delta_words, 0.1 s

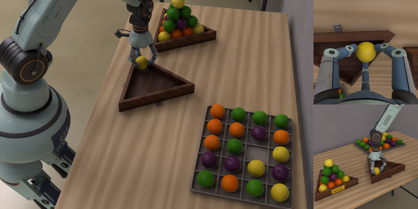R -61 1046 1320, 0 100 0, 66 0 75, 47, tips 0 -31 146, 27 16 146, -27 15 146. Base. Camera 1113, 0 70 71, 100 0 0

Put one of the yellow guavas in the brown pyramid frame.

R down 12 tipaway 0 close 15t500506498i493495498m507496498 B500500500
